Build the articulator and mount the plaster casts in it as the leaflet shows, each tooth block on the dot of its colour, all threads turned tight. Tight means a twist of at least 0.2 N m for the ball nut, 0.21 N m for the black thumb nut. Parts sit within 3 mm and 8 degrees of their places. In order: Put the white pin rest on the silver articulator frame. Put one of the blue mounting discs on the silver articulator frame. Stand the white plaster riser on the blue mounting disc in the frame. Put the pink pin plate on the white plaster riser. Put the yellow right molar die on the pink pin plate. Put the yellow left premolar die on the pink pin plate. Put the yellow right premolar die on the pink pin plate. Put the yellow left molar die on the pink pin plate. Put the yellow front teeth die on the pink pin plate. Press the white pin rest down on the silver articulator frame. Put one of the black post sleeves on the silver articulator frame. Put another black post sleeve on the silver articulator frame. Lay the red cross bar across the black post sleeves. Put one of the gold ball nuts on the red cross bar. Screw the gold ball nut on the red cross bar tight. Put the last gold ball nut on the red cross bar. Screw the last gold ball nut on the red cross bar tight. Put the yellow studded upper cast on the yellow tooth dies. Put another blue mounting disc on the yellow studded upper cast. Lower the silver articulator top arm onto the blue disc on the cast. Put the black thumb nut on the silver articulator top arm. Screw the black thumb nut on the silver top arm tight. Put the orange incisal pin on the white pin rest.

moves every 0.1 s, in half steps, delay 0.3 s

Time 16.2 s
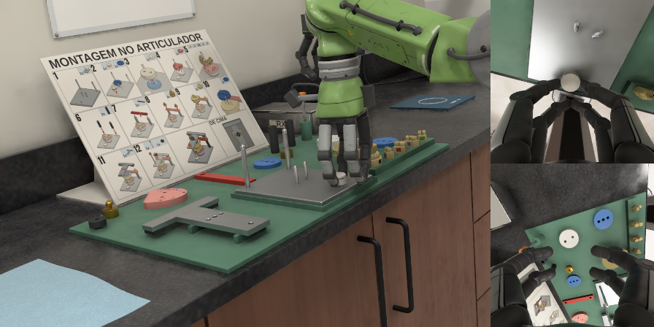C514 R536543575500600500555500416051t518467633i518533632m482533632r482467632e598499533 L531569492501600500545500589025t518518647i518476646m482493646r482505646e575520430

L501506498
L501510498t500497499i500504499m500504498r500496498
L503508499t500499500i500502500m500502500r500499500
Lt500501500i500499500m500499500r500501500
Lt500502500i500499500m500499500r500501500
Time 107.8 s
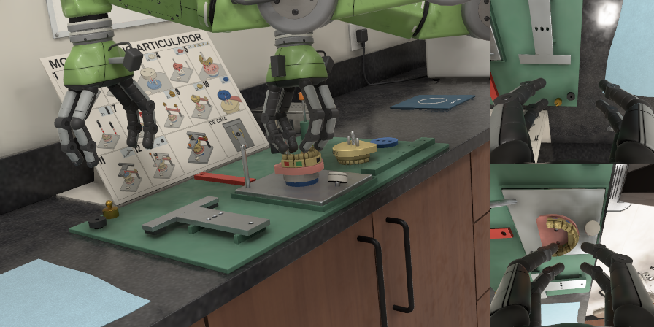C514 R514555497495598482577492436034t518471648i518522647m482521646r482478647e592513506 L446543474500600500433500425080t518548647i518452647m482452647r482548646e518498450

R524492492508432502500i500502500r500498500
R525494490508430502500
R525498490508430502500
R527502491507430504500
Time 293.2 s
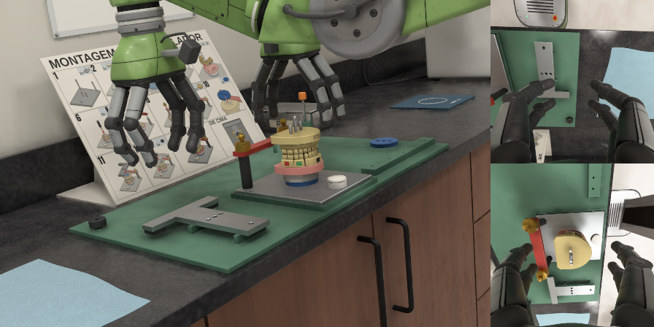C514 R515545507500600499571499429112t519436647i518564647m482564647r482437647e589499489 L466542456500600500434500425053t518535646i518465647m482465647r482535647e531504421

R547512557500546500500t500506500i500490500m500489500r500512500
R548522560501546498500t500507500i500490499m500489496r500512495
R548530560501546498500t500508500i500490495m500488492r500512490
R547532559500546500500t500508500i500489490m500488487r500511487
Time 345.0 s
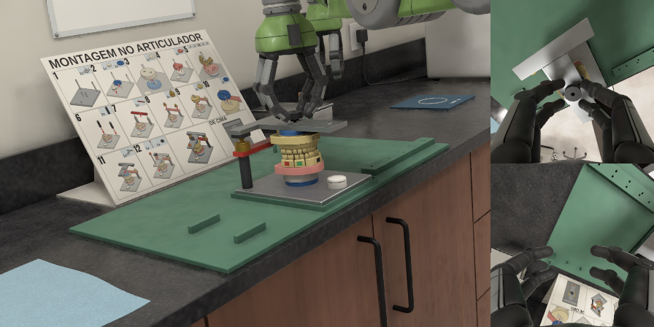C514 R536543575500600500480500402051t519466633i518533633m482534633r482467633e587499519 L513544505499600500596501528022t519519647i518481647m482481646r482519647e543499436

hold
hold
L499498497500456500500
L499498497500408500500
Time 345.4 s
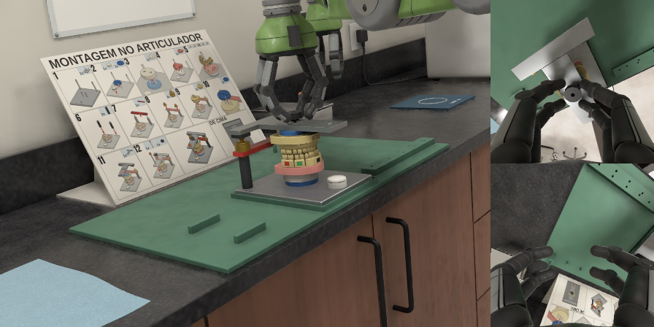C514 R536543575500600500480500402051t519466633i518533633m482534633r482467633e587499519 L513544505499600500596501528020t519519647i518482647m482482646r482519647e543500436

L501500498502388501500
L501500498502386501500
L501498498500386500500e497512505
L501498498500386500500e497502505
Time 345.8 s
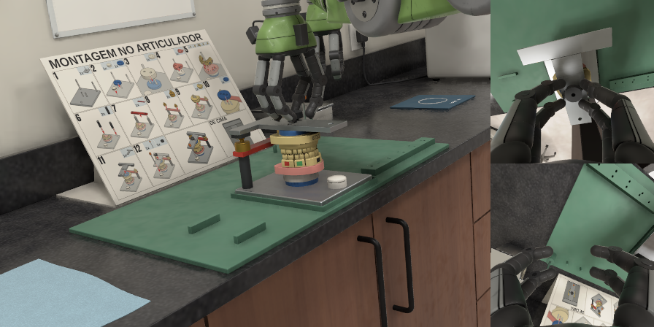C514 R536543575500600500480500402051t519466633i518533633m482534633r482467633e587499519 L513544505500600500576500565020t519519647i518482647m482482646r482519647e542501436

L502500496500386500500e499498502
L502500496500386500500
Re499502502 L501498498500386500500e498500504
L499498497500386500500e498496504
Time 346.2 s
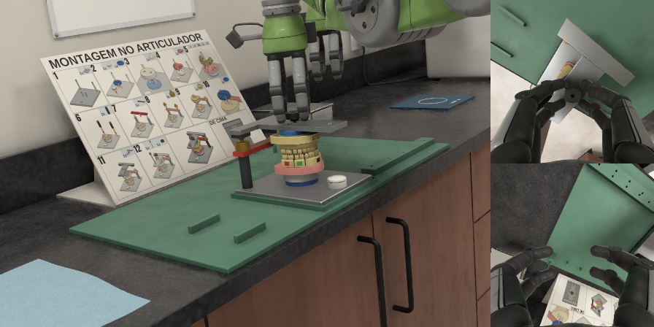C514 R536543575500600500480500402051t519466633i518533633m482534633r482467633e587499519 L513544505500600500503500600020t519519647i518482647m482482646r482519647e542504437

L501498498500386500500e498496504
L502500496500386500500e498502504
L501500498500388500500e498500504
L501500498500386500500e498500504
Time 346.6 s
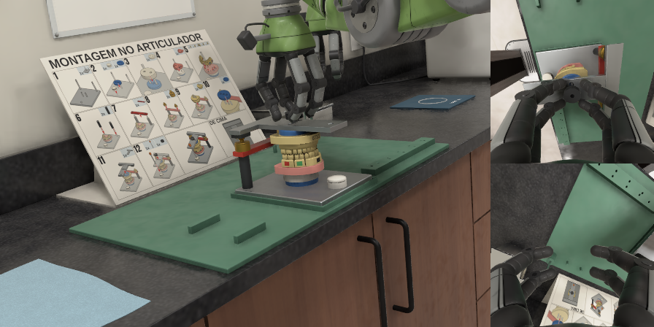C514 R536543575500600500480500402051t519466633i518533633m482534633r482467633e587499519 L513544505500600500428500569020t519519647i518482647m482482646r482519647e542504437

L501498498500386500500e498498504
L502498496500386500500e498500504
L500498496500386500500e498498504
L499500497500386500500e498500504
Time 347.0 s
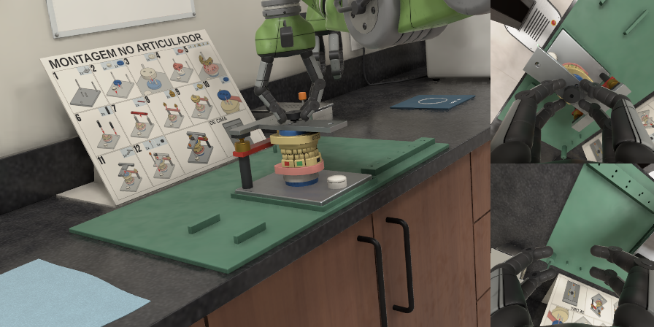C514 R536543575500600500480500402051t519466633i518533633m482534633r482467633e587499519 L513544505500600500401500483020t519519647i518482647m482482646r482519647e542504437

L501498498500386500500e498498504
L501498498500386500500e498500504
L501498498500386500500e498500504
L502500496500386500500e498500504
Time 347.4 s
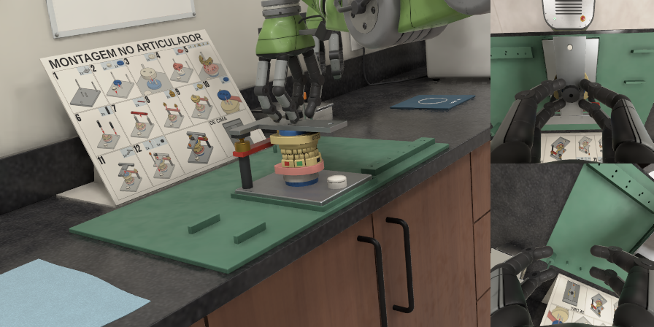C514 R536543575500600500480500402051t519466633i518533633m482534633r482467633e587499519 L513544505500600500446500416020t519519647i518482647m482482646r482519647e542504437

L502498496500386500500e499498502
L501498498500386500500e498500504
L501498498500386500500e498502504
L501500498501386503500t500497500i500503500m500502500r500497500
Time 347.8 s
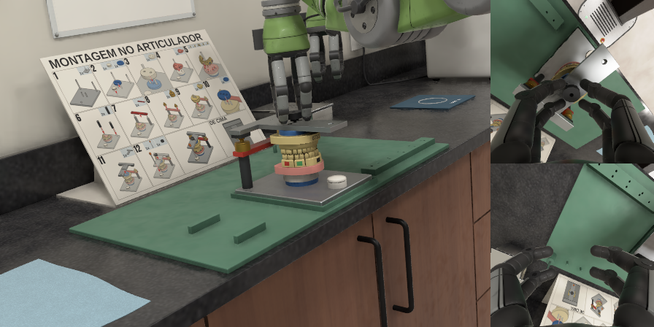C514 R536543575500600500480500402051t519466633i518533633m482534633r482467633e587499519 L513544505500600500526500403020t519519647i518482647m482482646r482519647e542504437

L501500498501386503500t500494500i500505500m500505500r500495500
L502498496500392500500i500505500r500494500e496516507
L502498496501432498500t500494500i500505500m500505500r500494500
Lt500494500i500505500m500505500r500494500
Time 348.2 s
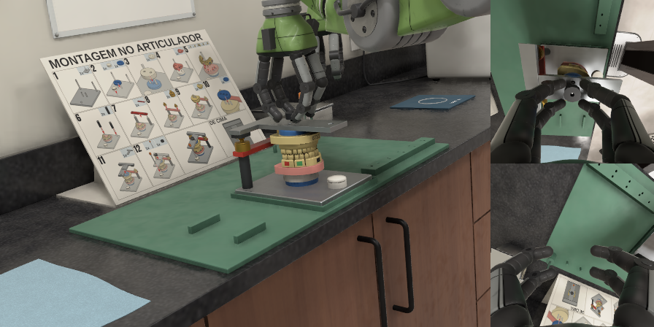C514 R536543575500600500480500402051t519466633i518533633m482534633r482467633e586499519 L513544505499600500589501454016t519516647i518484647m482483646r482517647e542507438

L499500497500496500500t500494500i500505500m500505500r500494500
Lt500497500i500501500m500505500r500494500
Lt500500499m500505500r500494499
Lm500505500
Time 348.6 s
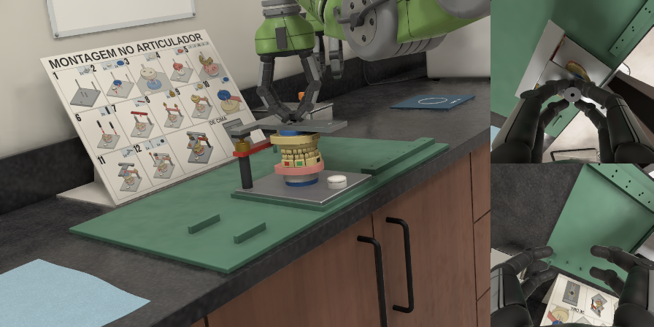C514 R536543575500600500480500402051t519466633i518533633m482534633r482467633e586499519 L513544505500600500599500483004t519509647i518489647m482489647r482510647e542508438

Lt500493498i500509497m500506498r500493497
L502502496500508500500t500484493i500521490m500518490r500481489
L502502496500546500500t500480491i500527486m500523486r500475485
L502500496500586500500m500523486r500475486
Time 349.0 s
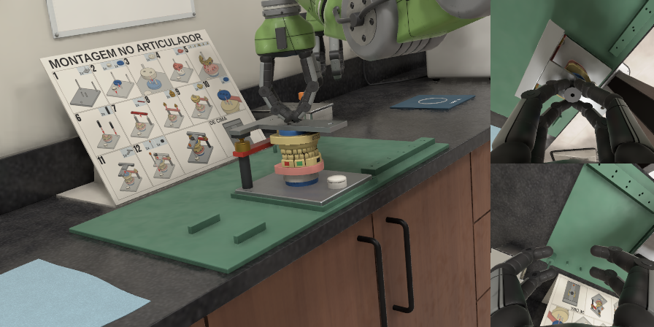C514 R536543575500600500480500402051t519466633i518533633m482534633r482467633e586499519 L513544505500600500599500483005t519510647i518489647m482493647r482507647e542508438

L501498498502606501500t499484491i500523486m500523486r500476485
L501498498500610500500t499482489i500526483m500526483r500473482
L501498498500610500500t498480487i500530480m500529481r500469479
L501498498500610500500
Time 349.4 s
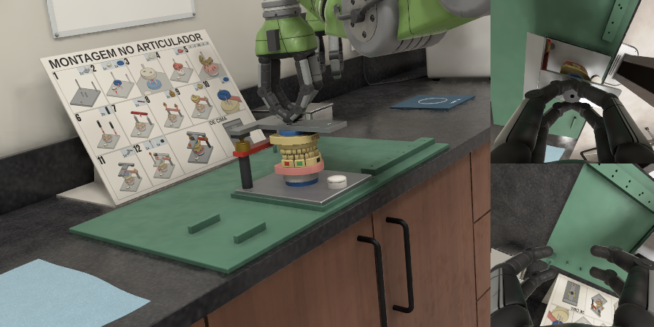C514 R536543575500600500480500402051t519466633i518533633m482534633r482467633e586499519 L513545505500600500577500437000t520502645i518496645m482497644r482503645e542506437

L501498498500610500500
L501498498500610500500
L501498498500608500500e500494500
L500498496500610500500e499500502
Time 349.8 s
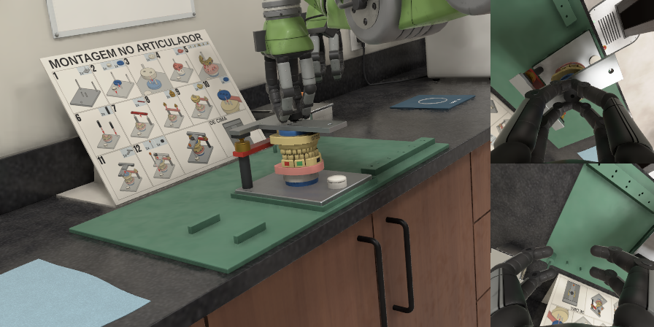C514 R536543575500600500480500402051t519466633i518533633m482534633r482467633e586499519 L513545505499600500518500402000t520502645i518496645m482497644r482503645e542503437

L499498497500610500500r500468478e499500502
L501498498500610500500e498500504
L501498498500610500500e498502504
L501498498500610500500e498500504
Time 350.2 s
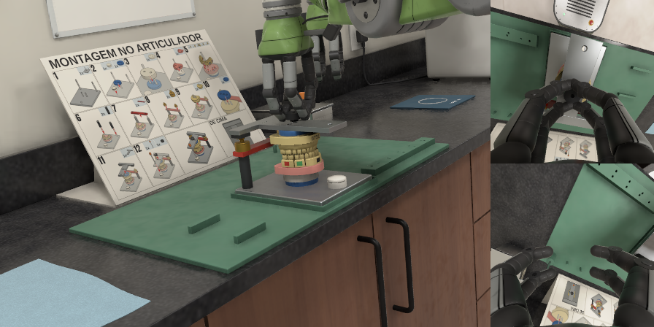C514 R536543575500600500480500402051t519466633i518533633m482534633r482467633e586499519 L513545505499600500434500425000t520502644i518495645m482498644r482504646e543501436

L499498497500610500500t499481488e499498502
L502498496500612500500e499498502
L502498496500610500500e498498504
L501498498500610500500e497500505
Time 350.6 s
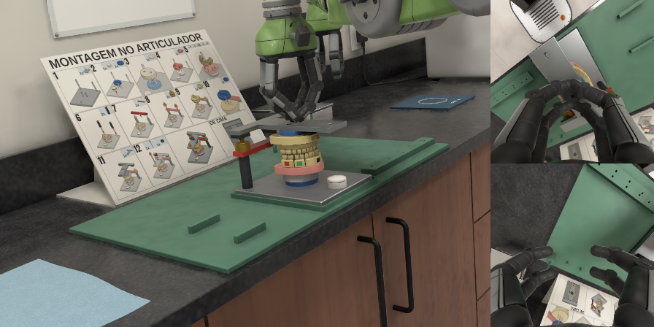C514 R536543575500600500480500402051t519466633i518533633m482534633r482467633e586499519 L513545505500600500400500495000t520501644i518495645m482498644r482503646e543501436

L501498498500610500500e497500505
L501498498500610500500e498500504
L501498498500610500500e498500504
L499498497500612500500e499500502
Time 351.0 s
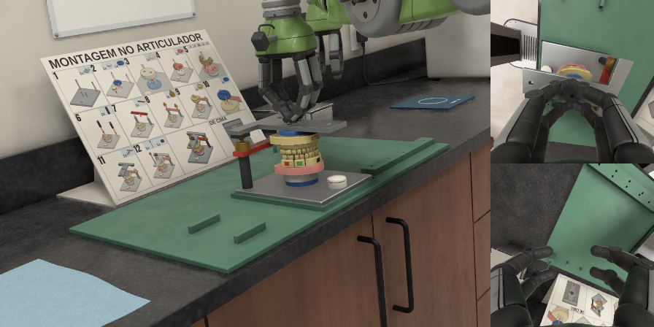C514 R536543575500600500480500402051t519466633i518533633m482534633r482467633e586499519 L513545505500600500427500569000t520500644i518494646m482498644r482504646e543501436

L500498496500610500500e499500502
L499498497500610500500e500500500
L501498498500610500500i500533478r500467477e499500502
L501498498500610500500e499500502
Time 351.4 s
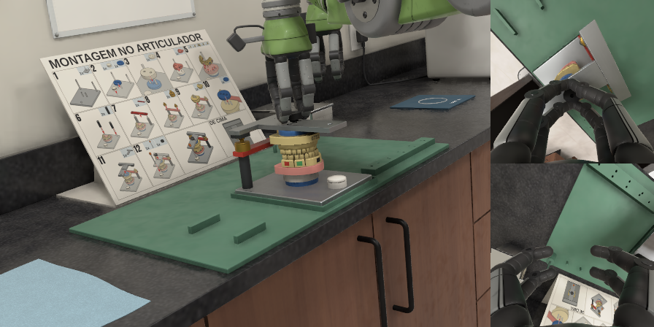C514 R536543575500600500480500402051t519466633i518533633m482534633r482467633e586499519 L513545505500600500489500599000t520499643i518494646m482498644r482504646e542501436

L501498498500610500500i500534477e500500500
L499498497501610498500
L499498497501610498500e498494499
L501498498500604500500t498484490i500533477r500467477
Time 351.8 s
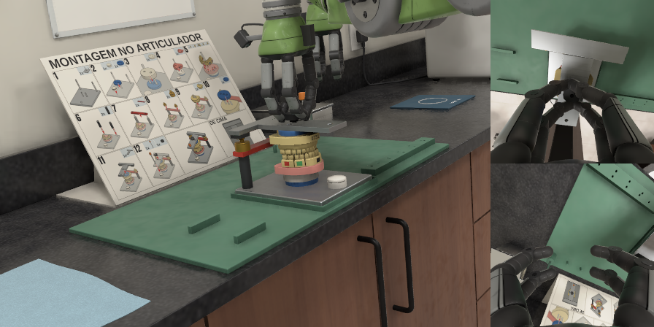C514 R536543575500600500480500402051t519466633i518533633m482534633r482467633e586499519 L513545505499600500571501570000t520499643i518493647m482498644r482504646e543501436

L501498498500566500500t499492495i500525485m500518489r500477485
L501496498500526500500t499507501i500506494m500499498r500496495
Lt499518504i500493499m500485503r500511500
Lt499518504i500489500m500483503r500513500
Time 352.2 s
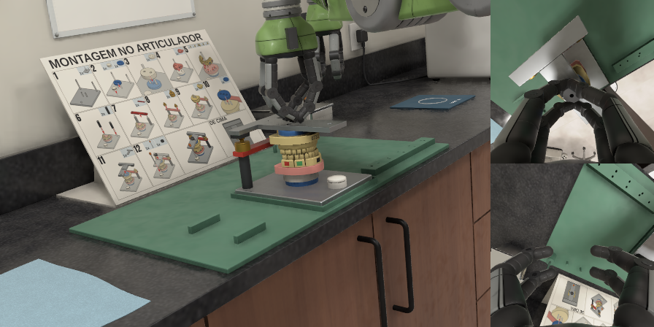C514 R536543575500600500480500402051t519466633i518533633m482534633r482467633e586500519 L513545505500600500599500512000t520499643i518491647m482498644r482505647e543500436

Lt499517503i500486502m500483503r500515502
Lt499507501i500492501m500491501r500508501
L502498496500492500500t499501500i500498500m500498500r500502500
L499498497500456500500
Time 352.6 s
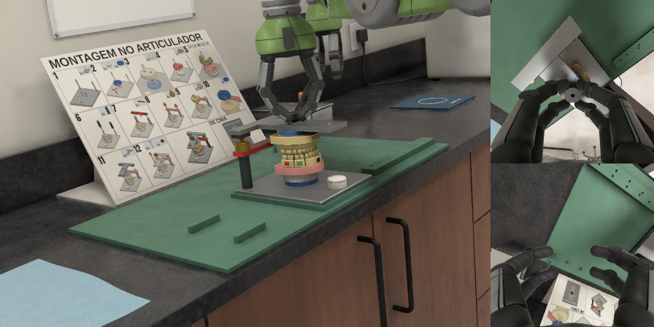C514 R536543575500600500480500402051t519466633i518533633m482534633r482467633e586500519 L513544505500600500600500508017t519517646i518484646m482484646r482516646e543499436

L499500497502414501500i500501500r500499500
L501500498500394500500
L502500496500392500500
L501498498500390500500
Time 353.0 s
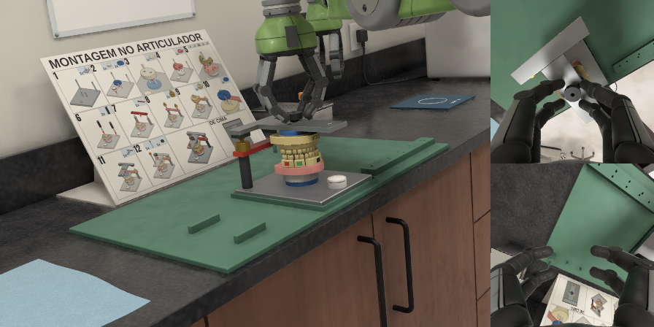C514 R536543575500600500480500402051t519466633i518533633m482534633r482467633e586500519 L512544505500600500596500529021t518518646i518481646m482481646r482519646e543500436

L501500498500390500500e498508504
L501500498500392500500
L502500496500392500500e498502504
L502498496500390500500e499498502
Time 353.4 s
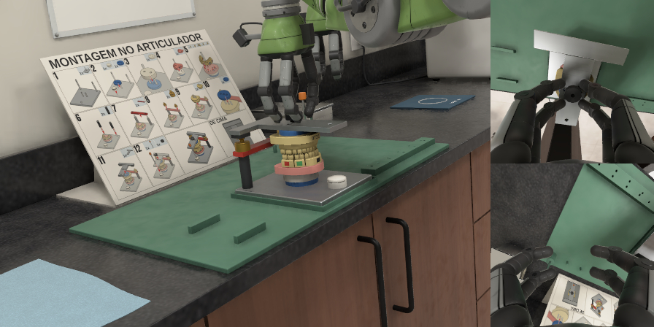C514 R536543575500600500480500402051t519466633i518533633m482534633r482467633e586500519 L513544505500600500546500589020t518518646i518482646m482482646r482518646e542504437

L502498496499390502500e499496502
Re499502502 L501500498499390502500e499496502
L501500498500390500500e498500504
L501498498500390500500e498502504
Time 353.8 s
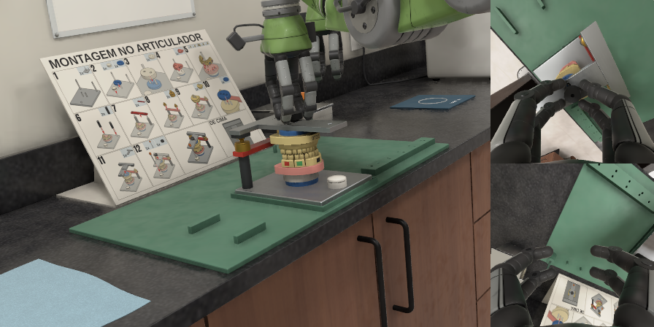C514 R536543575500600500480500402051t519466633i518533633m482534633r482467633e587499519 L513544505500600500469500595020t518518646i518482646m482482646r482518646e542504437

L501498498500390500500e498502504
L501498498500390500500e498500504
L499498497500390500500e499498502
L499498497500390500500e499498502
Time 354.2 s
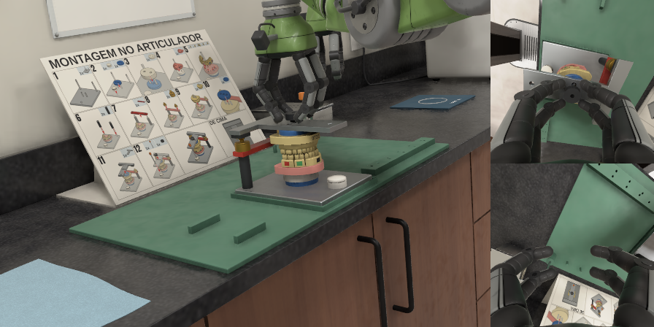C514 R536543575500600500480500402051t519466633i518533633m482534633r482467633e586499519 L513544505500600500406500534020t518518646i518482646m482482646r482518646e542504437

L502500496500390500500e499500502
L502500496500390500500e498502504
L501498498500392500500e498500504
L501498498500392500500e498500504
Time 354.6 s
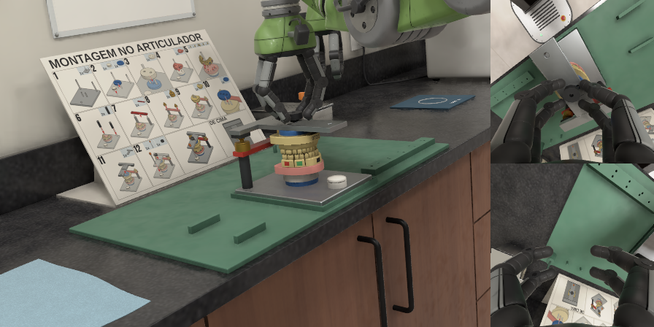C514 R536543575500600500480500402051t519466633i518533633m482534633r482467633e586499519 L513544505500600500410500456020t518518646i518482646m482482646r482518646e542504437

L501498498499390502500e499498502
L501498498499390502500e499500502
L501498498502390501500e499500502
L502500496502390501500e497500501
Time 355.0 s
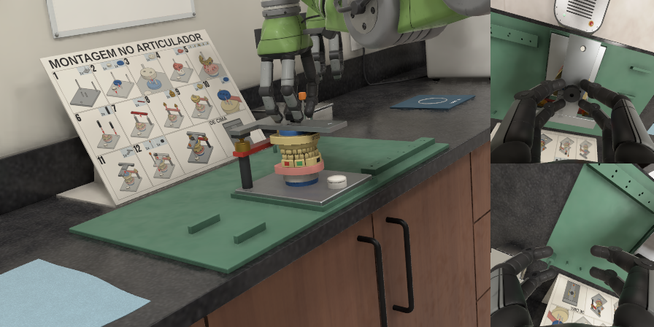C514 R536543575500600500480500402051t519466633i518533633m482534633r482467633e586499519 L513544505500600500469500405020t518518646i518482646m482482646r482518646e542504437

L500498496500390500500e499500502
L502500496500390500500e498502504
L501500498502390501500t500498500i500503500m500502500r500498500
L501498498502390501500t500495500i500505500m500505500r500495500
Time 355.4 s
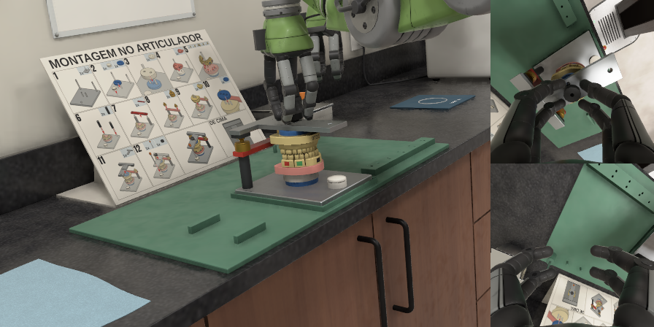C514 R536543575500600500480500402051t519466633i518533633m482534633r482467633e586499519 L513544505500600500546500411020t518518646i518482646m482482646r482518646e542504437

L501498498500398500500
L501500498500436500500t500495500i500505500m500505500r500495500
L501498498500474500500t500495500i500505500m500505500r500495500
L502498496500496500500t500495500i500505500m500505500r500495500
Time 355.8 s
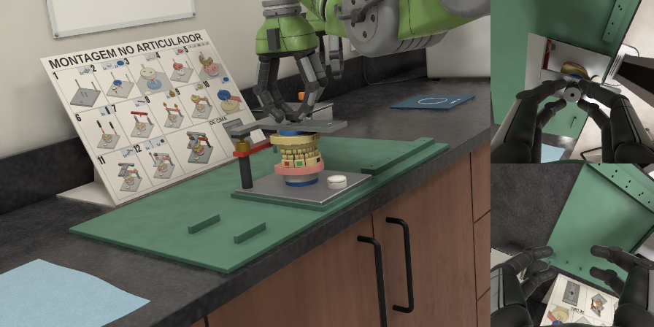C514 R536543575500600500480500402051t519466633i518533633m482534633r482467633e586500519 L513544505500600500595500470013t518514646i518485647m482485646r482515647e542508438

Lt500495500i500505500m500505500r500495500
Lt500501500i500505500m500505500r500495500
L499502497i500501500m500501500r500495500
L499504497500508500500t500493497i500508496m500508496r500492496
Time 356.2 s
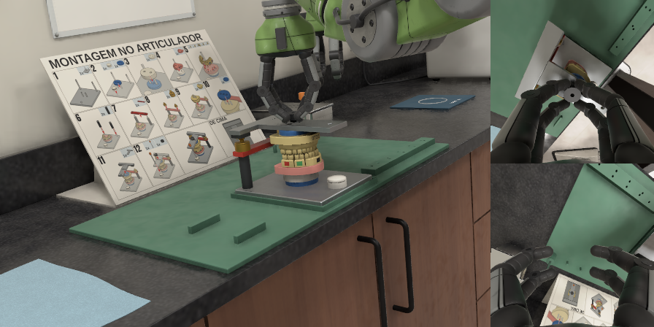C514 R536543575500600500480500402051t519466633i518533633m482534633r482467633e586500519 L513544505500600500598500481004t518510647i518490647m482490647r482510647e542508438

L501502498500544500500t500483492i500520489m500519489r500480489
L502502496500584500500t500475487i500531481m500530482r500470480
L502500496500606500500t500479488
L499498497500610500500t500479488i500530480m500530481r500470480
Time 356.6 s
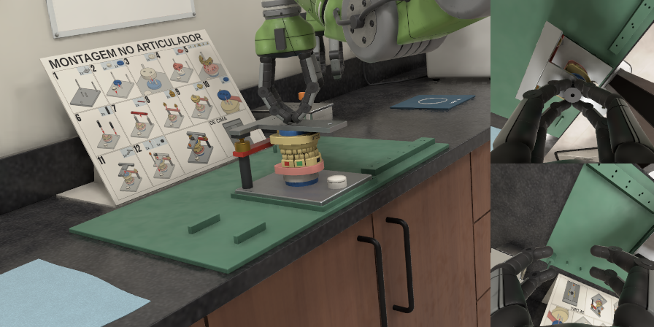C514 R536543575500600500480500402051t519466633i518533633m482534633r482467633e586500519 L513545505500600500595500469000t518508646i518493646m482494645r482506646e542508438

L501496498500610500500i500527482
L501498498500610500500r500472482
L501498498501610498500
L502498496500610500500
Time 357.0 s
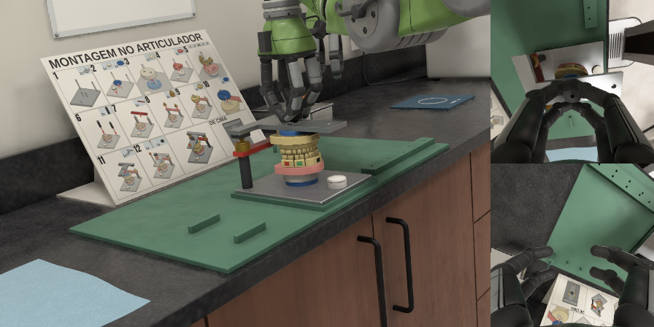C514 R536543575500600500480500402051t519466633i518533633m482534633r482467633e586500519 L513545505500600500554500416000t520503644i518497644m482497644r482503644e542506437

L500498496500610500500i500528482r500471481e500490500
L501498498500610500500r500470480e498498504
L501498498500610500500e498502504
L501498498500610500500t498481488m500527482e498502504
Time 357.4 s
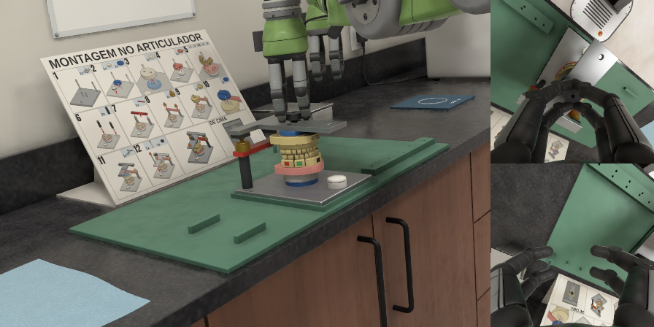C514 R536543575500600500480500402051t519466633i518533633m482534633r482467633e586500519 L513545505499600500477500403000t520503645i518497644m482498644r482504645e543502436

L499498497500610500500i500529481
L499498497500610500500e500496500
L501498498500610500500e499500502
L501498498500610500500i500530480e499500502
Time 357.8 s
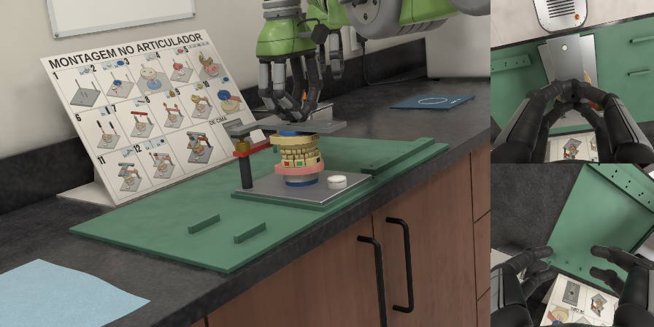C514 R536543575500600500480500402051t519466633i518533633m482534633r482467633e586500519 L513545505500600500409500458000t520502644i518497645m482498644r482504645e543501436

L501498498500610500500t499482489e499498502
L502498496500610500500e499500502
L501498498500610500500i500530479e499502502
L501498498500610500500e499500502
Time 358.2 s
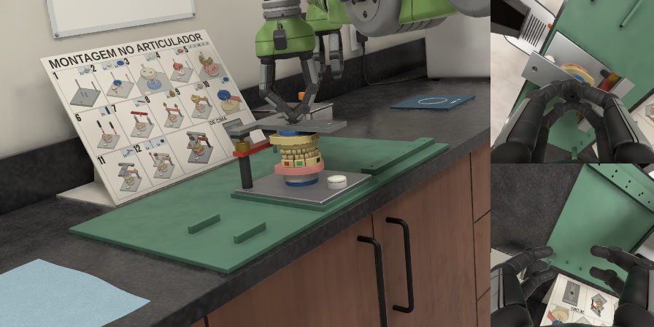C514 R536543575500600500480500402051t519466633i518533633m482534633r482467633e586500519 L513545505500600500404500526000t520502644i518496645m482498644r482504645e543501436

L499498497500610500500e500500500
L499498497500612500500e500502500
L501498498500610500500e499502502
L501498498501610498500e500500500
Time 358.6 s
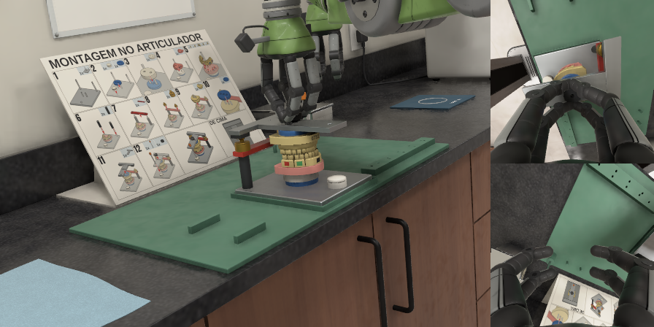C514 R536543575500600500480500402051t519466633i518533633m482534633r482467633e586500519 L513545505500600500461500592000t520501644i518495646m482499644r482504645e543501436

L501498498501610498500e500500500
L500498496500610500500e500502500
Re499492502 L502498496500610500500e498504504
L501498498500610500500
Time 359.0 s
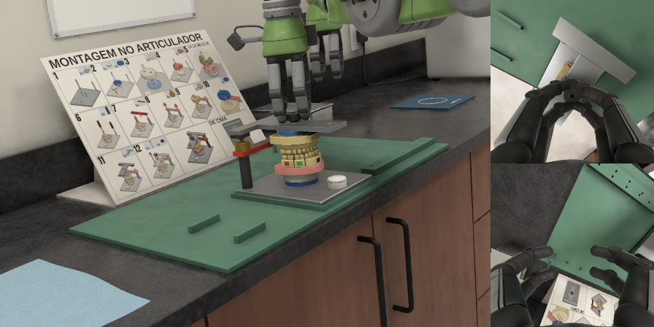C514 R536543575500600500480500402051t519466633i518533633m482534633r482467633e586500519 L513545505500600500539500592000t520501643i518495646m482499644r482504645e543501436

L501498498500610500500e499492502
L502498496500604500500e499496502
L501496498501566498500t499491494i500522486m500517489r500479487
L501494498501524498500t499505500i500504496m500499498r500497496
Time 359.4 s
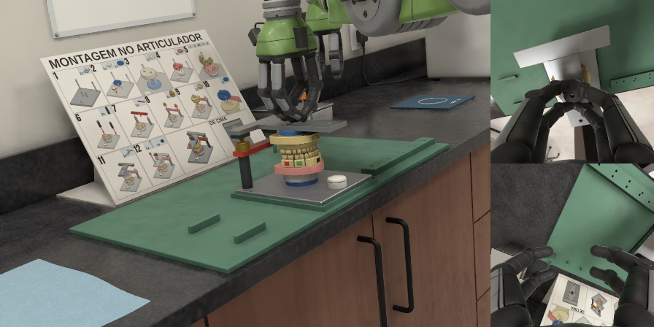C514 R536543575500600500480500402051t519466633i518533633m482534633r482467633e587499519 L513545505499600500589501545000t520501643i518495646m482499644r482505645e543501436

L499494497500504500500t499516503i500489501m500485503r500512501
Lt499517503i500485502m500483503r500514502
Lt499516503i500483503m500482504r500516503
Lt499506501i500491501r500508501
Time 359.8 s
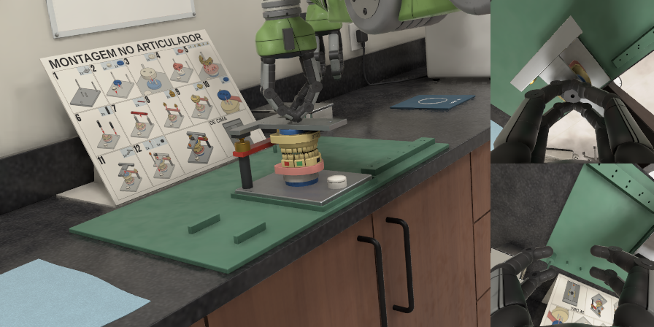C514 R536543575500600500480500402051t519466633i518533633m482534633r482467633e587499519 L513545505500600500600500507000t520503643i518496644m482498643r482504644e543500436

L502500496500492500500t499500500i500498500m500497500r500503500
L501500498500454500500t500498500m500501500r500499500
L501500498500414500500i500502500
L501500498500394500500
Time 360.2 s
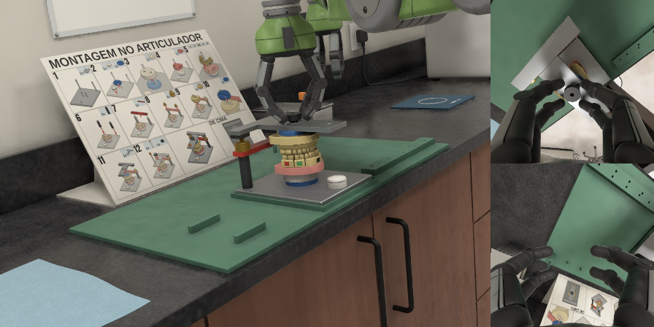C514 R536543575500600500480500402051t519466633i518533633m482534633r482467633e587499519 L512544505500600500600500509024t518520647i518480647m482480647r482519646e543500436

L501500498500392500500
L501498498500390500500e497510505
L502498496500390500500e499500502
L502498496500390500500e500498500
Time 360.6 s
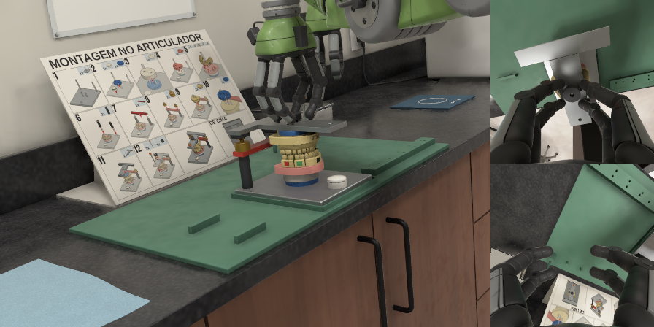C514 R536543575500600500480500402051t519466633i518533633m482534633r482467633e587499519 L513545505500600500570500571020t519518646i518482647m482482647r482518646e542504437

L502500496499392502500e499500502
L501500498499390502500e499502502
L501498498500390500500e499500502
L501498498500390500500e499500502
